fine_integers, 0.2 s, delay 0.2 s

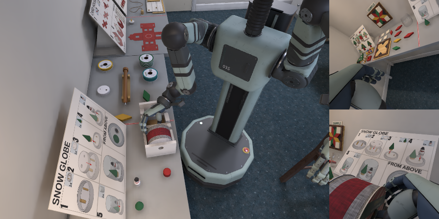R 515 -138 74, 60 40 -69, 75 -59 32, 32, tips 12 18 104, 18 63 105, 4 62 105, -10 58 102. L 420 374 290, 0 0 -100, -100 0 0, 81, tips 13 10 103, 18 -89 104, 3 -89 105, -11 -90 102. Base. Camera 881 226 839, -49 -40 -77, -63 78 0
51540,-13834,7360,-24723,-14069,-12132,3171,1242,1796,10391,1795,6264,10540,384,6190,10488,-1038,5754,10230,41959,37405,28980,22197,-22197,-14,8060,1260,1027,10332,1775,-8898,10427,335,-8948,10526,-1057,-9014,10208,0,0,0

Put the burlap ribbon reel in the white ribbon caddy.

51427,-13965,7311,-24717,-14045,-12137,1683,1563,3714,9879,1690,5106,10343,324,5620,10388,-1040,5749,10233,41947,37402,28988,22207,-22206,-7,8060,1259,1027,10332,1776,-8898,10428,335,-8948,10526,-1057,-9014,10208,-16,-12,0
